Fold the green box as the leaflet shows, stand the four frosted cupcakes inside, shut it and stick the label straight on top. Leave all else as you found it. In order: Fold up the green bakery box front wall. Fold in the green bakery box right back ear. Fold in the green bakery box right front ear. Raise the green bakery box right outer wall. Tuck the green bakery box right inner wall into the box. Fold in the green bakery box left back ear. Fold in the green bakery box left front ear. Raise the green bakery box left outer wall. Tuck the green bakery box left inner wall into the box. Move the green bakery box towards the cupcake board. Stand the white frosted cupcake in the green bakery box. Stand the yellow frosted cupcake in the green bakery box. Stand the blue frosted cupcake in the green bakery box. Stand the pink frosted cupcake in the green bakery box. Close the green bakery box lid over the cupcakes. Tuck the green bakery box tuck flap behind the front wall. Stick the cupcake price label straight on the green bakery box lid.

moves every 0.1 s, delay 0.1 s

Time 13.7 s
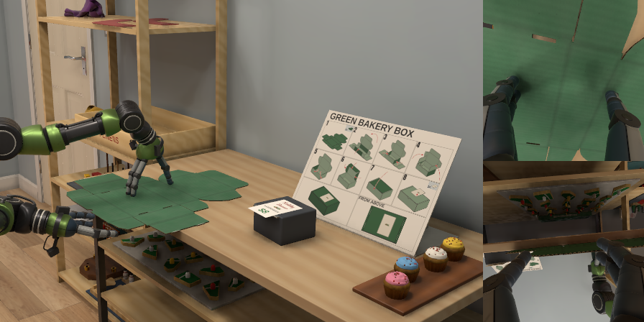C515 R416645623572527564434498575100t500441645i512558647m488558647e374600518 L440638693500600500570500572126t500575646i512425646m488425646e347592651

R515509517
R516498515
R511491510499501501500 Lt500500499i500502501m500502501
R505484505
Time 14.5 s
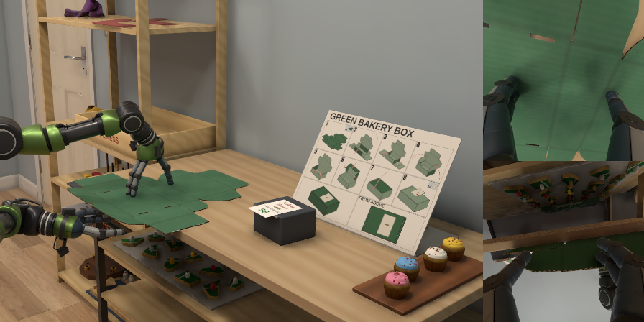C515 R421642629577520560439495579100t500441645i512558647m488558647e372603528 L440638693500600500570500572126t500575645i512424646m488424646e347592652

R509473509497502502500
R512474512496502504500 Li500505502m500505502
R515477514495501507500 Li500505502m500505502
R517480516493501510500 Li500506502
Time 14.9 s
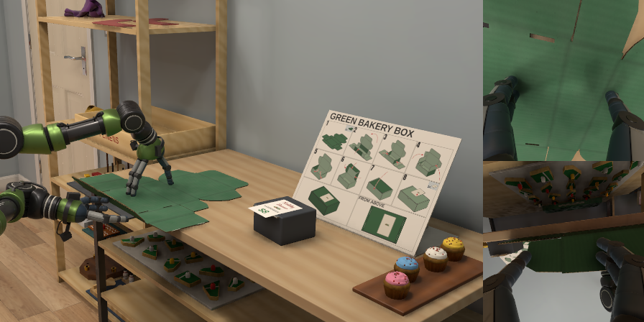C515 R424634631577526558441497580100t500441645i512558647m488558647e371603528 L440638693499600499570501572126t500575645i512424646m488424646e348591652

R519483518492500514500 Lt500501501i500506503m500506503
R521488519491499517500
R522493520490498520500 Lt500499501
R522498519490497521500
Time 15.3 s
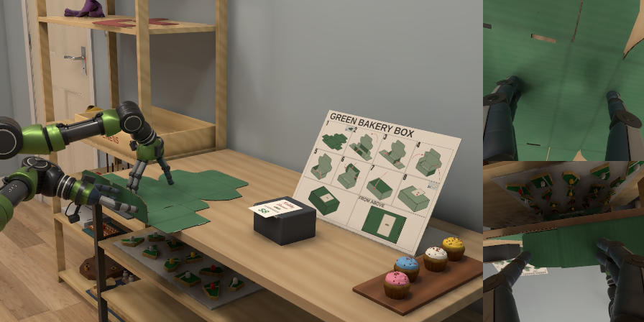C515 R430630636571543555440496580100t500441645i512558647m488558647e369604533 L440638693500600499569500572126t500577645i512426647m488426647e347591652

R521501519491497520500
R519504517492497518500 Lt500498501m500504501
R514505513494498513500
R508504508497499508500 Lt500497501
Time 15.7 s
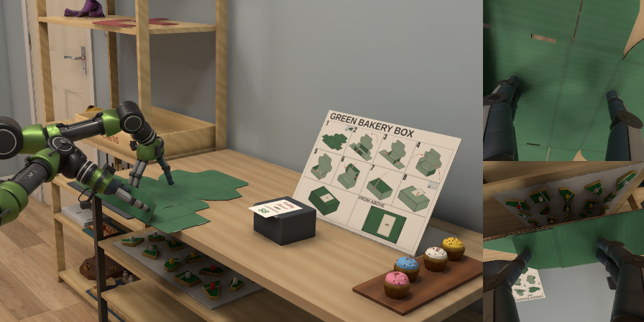C515 R436631641558563552439491578100t500441645i512558647m488558647e369605543 L440638693500600499569501572126t500576645i512426647m488426647e347591652

hold
Li500504501
hold
hold
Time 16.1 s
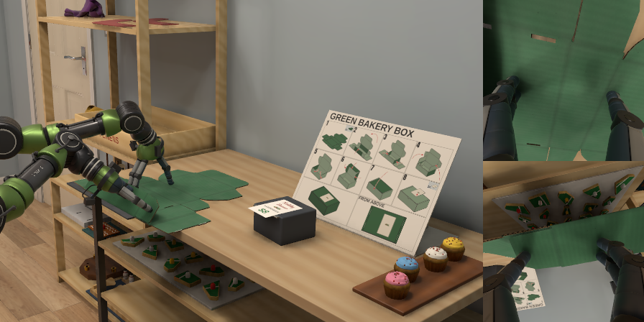C515 R437631643555566551439490579101t500440645i512558647m488558647e369606547 L440638693500600499569501572126t500576645i512426647m488426647e347591652

R491499493505501490500t500506501i500496500m500495500 Lt500496502
R480497484509503480500t500513500i500489500m500488500
R472499477513504474500i500489500
R470503475514503473500t500511500i500489500m500488500 L497508499t500496502i500505502
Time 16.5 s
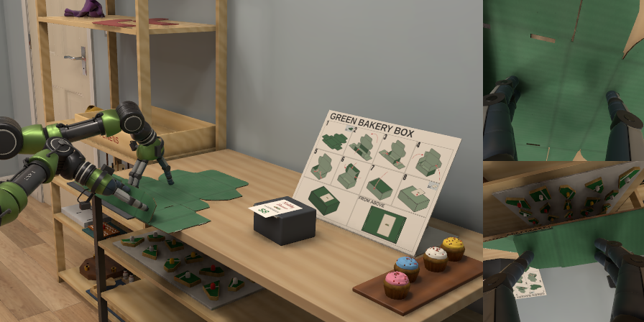C515 R434630640564556553440493580088t500448646i512552647m488553646e369605543 L440638693500600500569500572126t500576645i512425646m488426646e347591652

R472510477514502476500t500512500i500489500m500488500 L497505499
R475516479514501480500t500511500i500488500m500488500 L497500499
R478522481511500486500t500510499i500493500m500493500 L497487499t500495502
R483522481508498493500t500520496i500485498m500485498 L496475498499499499500
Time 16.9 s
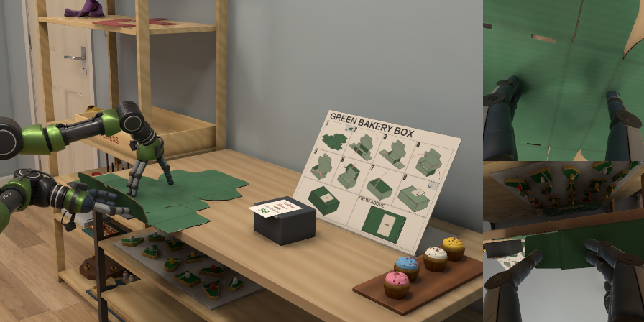C515 R425633633577529557441496581061t500461645i512539647m488539646e370604531 L440638693500600500569500572126t500576646i512427647m488427647e347592652

R497507472505491505500t500527493i500479496m500479496 L490471491495494494500t500497501i500502501m500501501
R512489465505483515500t500497501i500499500m500499500 L484476483490488489500t500502499i500498499m500498499
R522476467505479520500i500507501 L480485478487485486500i500496499m500497499
R523471477506479521500 L480489478486484486500t500503499m500497499
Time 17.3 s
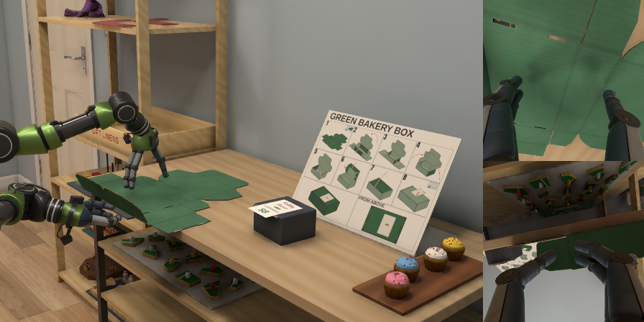C515 R426635624568529567433487573034t500476643i512527645m488527645e369600519 L437631689507600493563500577126t500573647i512429648m488429648e344594651

R524471491507481520500 L481492479486485487500t500502499i500498499
R528473505507482519500 L482493481486486487500
R533474515508482518500 L482494482487486487500
R539476525508482517500 L481493480486485486500
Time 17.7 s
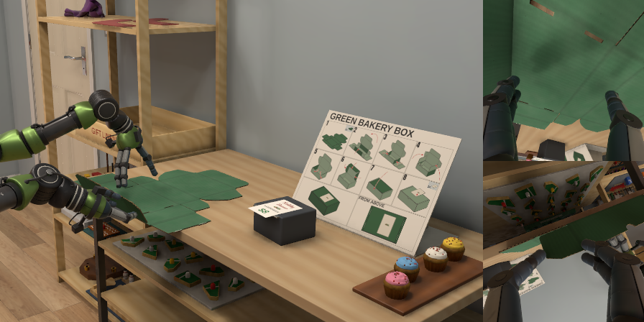C515 R433628622543538581425465556054t500464646i512535646m488535646e348595513 L431628682525595481550505587126t500575646i512427647m488426647e333599648

R546481534507480517500 L479493476485484485500
R552488541505479516500 L477492473483483484500
R556496544503478514500 L476493472482482483500
R557502544501478513500 L475493471482482482500
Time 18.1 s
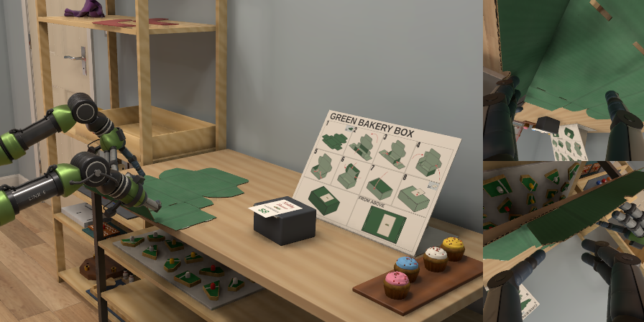C515 R446623631521538590424448540055t500463646i512535646m488535646e352603536 L426626676542587473536511592126t500575645i512426647m488426647e321603644

R558507543500479512500 L474494470482481482500
R558510542499479511500 L474494469482481482500
R559512542498478511500 L474495469482481482500
R557512540498479511500 L475496470483482482500
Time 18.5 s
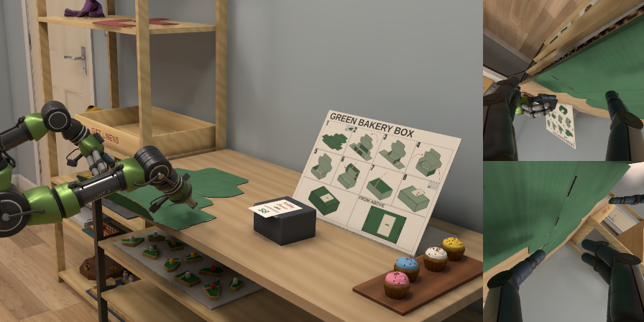C515 R467626647490538592425436518055t500463646i512535646m488535646e381605556 L417623665567567468518527595126t500575645i512427647m488426647e303606636

R552510538498480511500 L477497473485483484500
R546508535499482510500 L479499475487485485500
R532505525499487507500 L484508482490489489500
R517502514499493504500 L490521489
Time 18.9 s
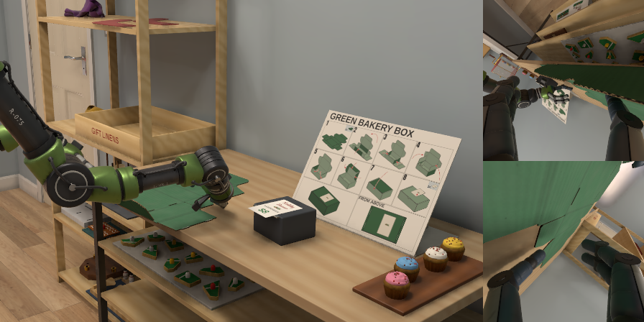C515 R484630660464535586431427502055t500463646i512535646m488535646e411594571 L411622656583549473506541591126t500575645i512427647m488426647e284604630

L495526495
L497526498
L498520499
L498515499
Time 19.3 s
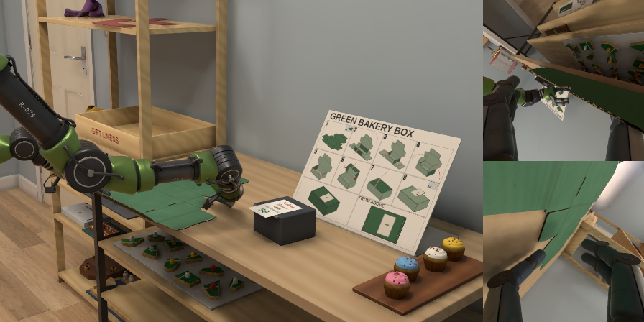C515 R487630662460535585433426499055t500463646i512535646m488535646e421587575 L409629655585545474504544590126t500575645i512427647m488426647e278603629

hold
L499505499
hold
hold
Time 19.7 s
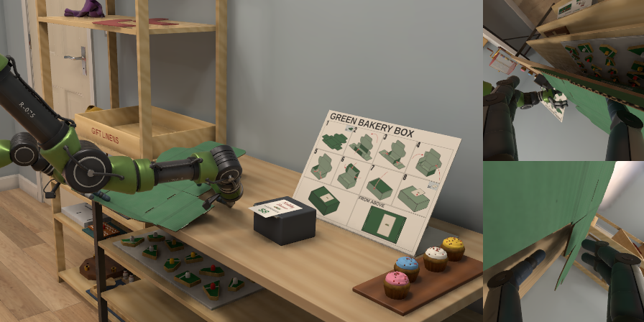C515 R487630662460535585433426500055t500463646i512535646m488535646e420587575 L409632655585545474504544590126t500575646i512427647m488426647e278603628

hold
R496499510
R493499521
R491499530 Lt500501500
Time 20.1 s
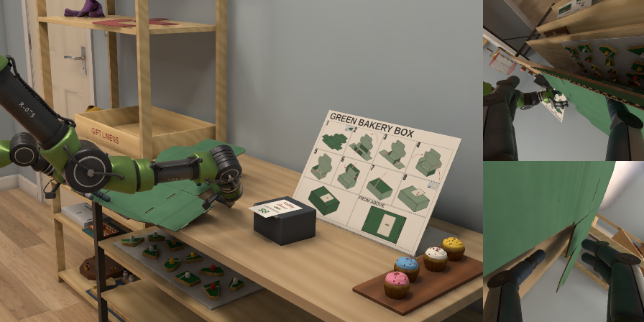C515 R486630663460535585433426500055t500463646i512535646m488535646e420587576 L409632654585545474504543590126t500575646i512427647m488426647e278603628

R491499533
R490499534
R491499532 L499499500
R493498523 L500497500
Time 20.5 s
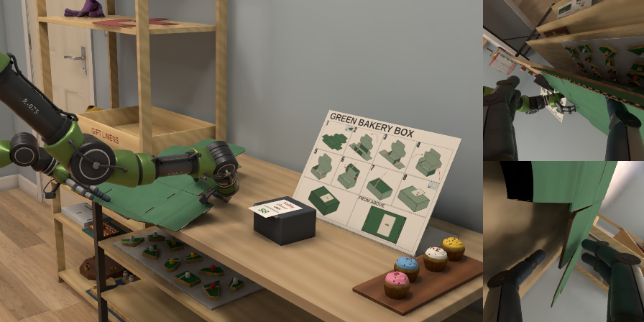C515 R483630674460535585433425500055t500463646i512535646m488535646e421585581 L409633654585545474504544590126t500575646i512427647m488426647e278603628

L501494501
L506488505t500501499
R499498500 L513484511
L524486520
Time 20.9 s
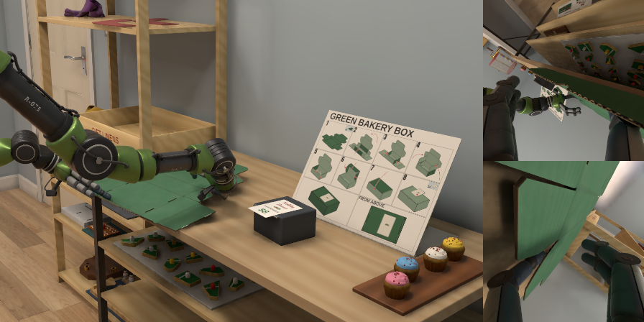C515 R482630679460535585433426500055t500463646i512535646m488535646e422583584 L410630655585545474504544590126t500575645i512427647m488426647e278603629

R499498499 L531491527
R499498499 L528500525t500499500
L519508518
L509514509
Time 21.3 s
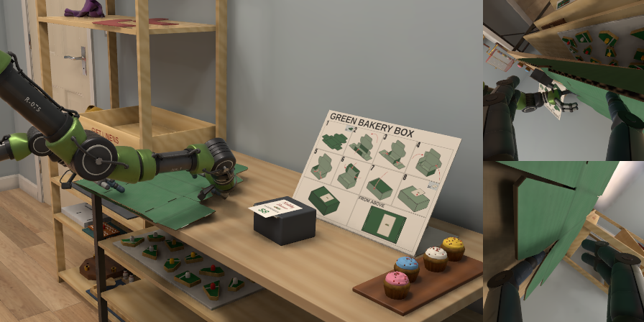C515 R482630679460535585433426500055t500463646i512535646m488535646e421583584 L419628663585545473505544590126t500575645i512427647m488426647e289605631

R498496498 L503517504
R495487496503500497500 L500515501
R492478493507500494500 Lt500503499
R489472490510500492500 Lt500506499
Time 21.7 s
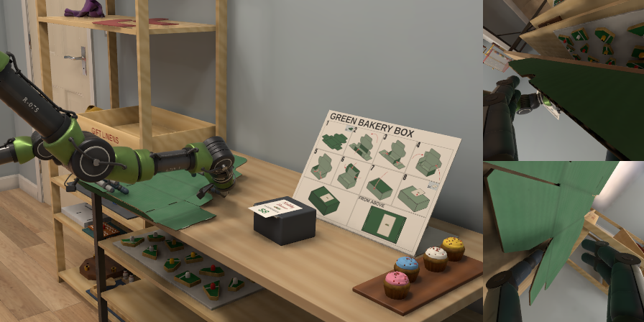C515 R481627678461535585432427499058t500461646i512535646m488535646e421584583 L421631665586545475504542591126t500570647i512427647m488426647e292605632

R486470487511500491500t500504499 Lt500507498
R483470485511499490500t500506499 Lt500509497
R480472483510498490500t500507499 Lt500511496
R478475481509497490500 Lt500512495
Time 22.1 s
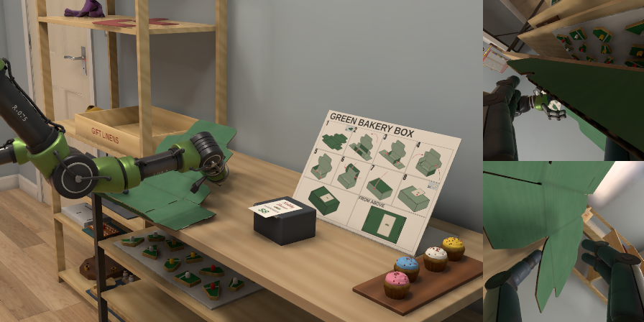C515 R477618674464529589424435491058t500460645i512535646m488535646e412591577 L420631665586545477504540592126t500569648i512427647m488426647e291605632

R476478479508497490500t500507499 Lt500513494
R474481478507497490500 Lt500514494
R473484478505497490500t500507499 Lt500514493
R472487477503497490500 Lt500514493
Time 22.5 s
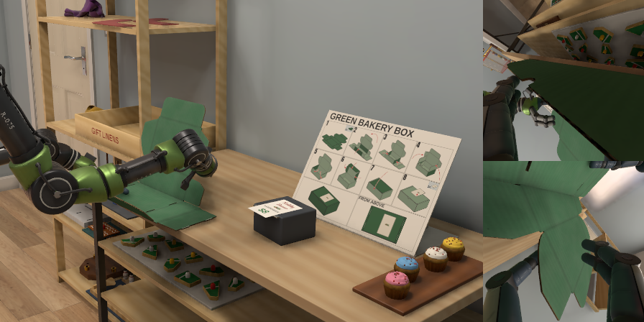C515 R469611667465526590418446483055t500463645i512535646m488535646e403598570 L421631665586545477504540592126t500572648i512426647m488426647e291605632

R471491476502497489500t500505500 Lt500514493
R470496475502497488500 Lt500514493
R469500475503496487500 Lt500514493
R469505475504495485500 Lt500514492
